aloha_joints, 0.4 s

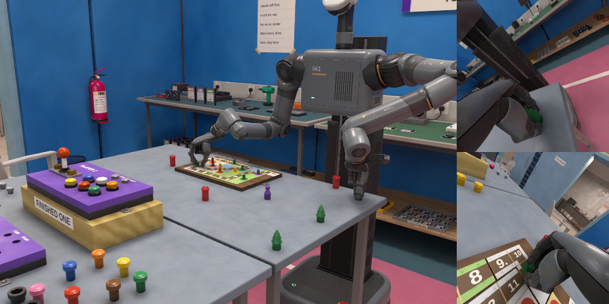R joints -19 20 -3 122 -22 -86 73, 402 -437 35, 7 -8 -99, 38 -92 10, 16, tips 17 30 123, 25 63 124, 6 63 125, -13 40 67. L joints 64 77 -92 128 111 -69 -108, 306 211 21, -1 -1 -100, 94 35 -1, 19, tips 17 -27 124, 25 -62 126, 6 -63 125, -13 -40 66. Torso joints 644. Base. Camera 1618 742 511, -74 -62 -25, -64 77 0
[1.113, 1.346, -1.607, 2.236, 1.935, -1.207, -1.887, 0.19, 0.017, -0.027, 0.124, 0.025, -0.062, 0.126, 0.006, -0.063, 0.125, -0.013, -0.040, 0.066, -0.337, 0.347, -0.048, 2.123, -0.377, -1.506, 1.276, 0.17, 0.017, 0.030, 0.123, 0.025, 0.063, 0.124, 0.006, 0.063, 0.125, -0.013, 0.040, 0.067, 0.644, 0.000, 0.000, 0.000]

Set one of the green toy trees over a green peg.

[1.121, 1.356, -1.599, 2.248, 1.945, -1.216, -1.880, 0.17, 0.017, -0.028, 0.124, 0.025, -0.060, 0.125, 0.006, -0.059, 0.125, -0.013, -0.040, 0.066, -0.336, 0.347, -0.048, 2.124, -0.377, -1.507, 1.275, 0.19, 0.017, 0.028, 0.124, 0.025, 0.063, 0.124, 0.006, 0.063, 0.125, -0.013, 0.040, 0.067, 0.644, 0.000, 0.000, 0.000]
